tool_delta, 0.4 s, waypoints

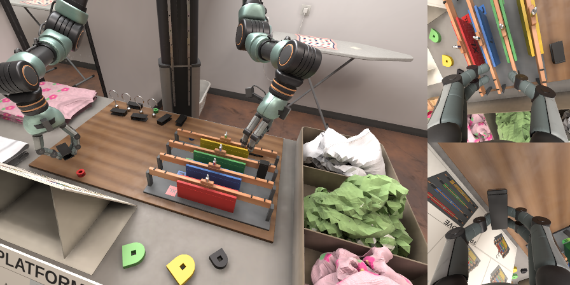R -411 478 490, 13 99 1, 71 -10 70, 18, tips 0 -18 144, 12 17 146, -12 17 146. L 133 391 475, -29 95 -10, 59 26 76, 32, tips 0 25 146, 12 -24 147, -12 -24 147. Base. Camera 1397, 4 64 76, 100 -6 0

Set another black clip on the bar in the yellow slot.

R409565505479492571485t500522490i500481492m500482493 L533471492523514534501t500500500i500499500m500500500 B500500500
